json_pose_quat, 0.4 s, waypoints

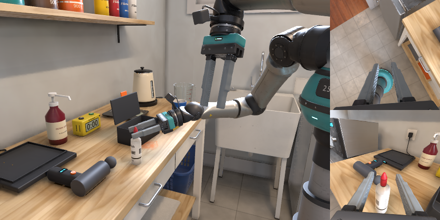R 458 -388 1018, 97 -9 -25, -10 -100 -1, 53. L 378 -48 1206, 26 19 -94, 38 -92 -8, 30. Camera 667 371 1341, -38 -88 -30, -92 39 1
{"right": {"position": [0.458, -0.388, 1.018], "rotation": [0.024, 0.788, -0.042, 0.613], "gripper": 0.053}, "left": {"position": [0.378, -0.048, 1.206], "rotation": [0.072, -0.969, -0.184, -0.150], "gripper": 0.030}}

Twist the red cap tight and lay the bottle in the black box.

{"right": {"position": [0.454, -0.386, 1.011], "rotation": [0.024, 0.789, -0.042, 0.613]}, "left": {"rotation": [0.072, -0.969, -0.183, -0.150]}}
